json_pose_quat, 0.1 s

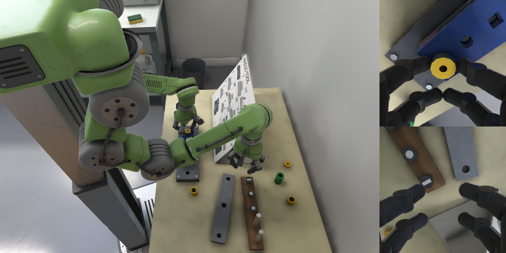R 409 -220 151, 0 0 -100, -69 73 0, 35, tips 18 -26 146, 18 25 146, -18 25 146, -18 -26 147. L 275 68 81, -6 10 -99, -88 -47 0, 23, tips 18 20 146, 18 -20 146, -18 -7 142, -18 8 142. Base. Camera 113 -603 927, 17 62 -77, 94 -32 -5
{"right": {"position": [0.409, -0.220, 0.151], "rotation": [0.002, 0.370, -0.929, -0.001], "gripper": 0.035, "thumb": [0.018, -0.026, 0.146], "index": [0.018, 0.025, 0.146], "middle": [-0.018, 0.025, 0.146], "ring": [-0.018, -0.026, 0.147]}, "left": {"position": [0.275, 0.068, 0.081], "rotation": [0.028, -0.857, 0.512, 0.049], "gripper": 0.023, "thumb": [0.018, 0.020, 0.146], "index": [0.018, -0.020, 0.146], "middle": [-0.018, -0.007, 0.142], "ring": [-0.018, 0.008, 0.142]}, "base": [0.000, 0.000, 0.000]}

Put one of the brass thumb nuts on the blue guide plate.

{"right": {"position": [0.408, -0.220, 0.151], "gripper": 0.034, "ring": [-0.018, -0.025, 0.146]}, "left": {"position": [0.273, 0.067, 0.081], "rotation": [0.025, -0.895, 0.442, 0.050], "gripper": 0.032, "thumb": [0.018, 0.024, 0.146], "index": [0.018, -0.025, 0.146], "middle": [-0.018, -0.017, 0.144], "ring": [-0.018, 0.017, 0.144]}}
